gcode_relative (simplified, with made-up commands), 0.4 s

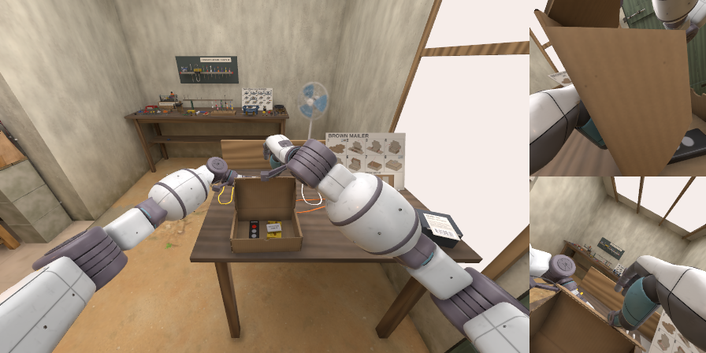R 803 -22 1110, 57 15 -81, 78 21 59, 46, tips 21 25 153, 30 91 155, 6 91 155. L 848 1 888, -13 -40 -91, -14 91 -38, 24, tips 21 -36 153, 29 -80 155, 6 -81 155. Base. Head 0 31. Camera 226 0 1413, 85 0 -52, 0 -100 0

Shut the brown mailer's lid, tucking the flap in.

T1 G91 G1 X-0.9 Y0.5 Z-11.0 A-1.7 B6.9 C-0.2 S46.3
